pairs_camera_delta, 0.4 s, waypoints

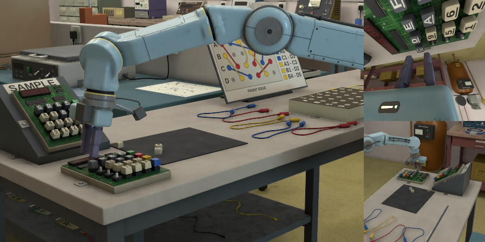R -181 60 1235, -14 99 9, 64 16 -75, 24. Camera 1259, -2 -97 -23

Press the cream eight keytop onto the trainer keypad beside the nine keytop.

position x=+22 y=-15 z=+40 rotation rx=+1.8 ry=+37.3 rz=+4.6
